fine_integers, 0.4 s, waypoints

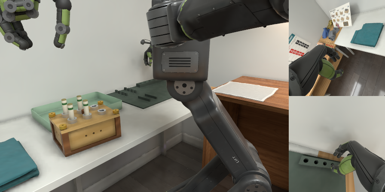R 302 -775 926, 0 0 -100, 63 -77 0, 30, tips 15 24 124, 24 69 126, 6 69 125, -10 40 66, -21 39 60. L 202 478 1179, 1 1 -100, -94 -34 -1, 34, tips 15 -22 125, 24 -71 125, 6 -71 125, -10 -40 66, -21 -39 59. Base. Camera -26 768 1192, 22 -92 -31, -97 -22 -3
30190,-77504,92610,-29558,-10566,-64,2974,1514,2428,12432,2407,6868,12552,626,6938,12505,-978,4008,6593,-2145,3871,5987,20211,47772,117853,-25623,17986,-97,3403,1530,-2222,12451,2351,-7141,12502,585,-7108,12501,-1008,-4016,6591,-2100,-3929,5904,0,0,0

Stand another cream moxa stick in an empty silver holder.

25371,-87273,90277,-31108,-4164,-12,2995,1520,2461,12432,2405,6803,12543,624,6943,12502,-984,4004,6579,-2137,3873,5972,20260,47746,117848,-25630,17994,-93,3362,1586,-2271,12480,2352,-7159,12500,572,-7135,12460,-1017,-4036,6558,-2132,-3929,5867,-7,3,4
